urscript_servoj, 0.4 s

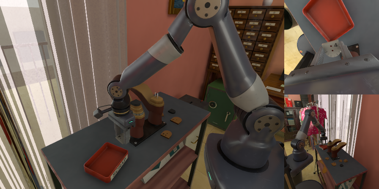R joints 0 41 91 -1 48 -53, 507 -3 116, 0 -1 -100, 80 -60 0, 46. Torso joints 538. Camera 351 488 570, 14 -88 -45, -98 -17 3
servoj([0.0024, 0.7208, 1.5845, -0.0157, 0.8406, -0.9187])
rq_move(149)
set_torso([0.538])

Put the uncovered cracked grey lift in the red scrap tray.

servoj([-0.0399, 0.9006, 1.4411, -0.0061, 0.8020, -1.1104])
rq_move(171)
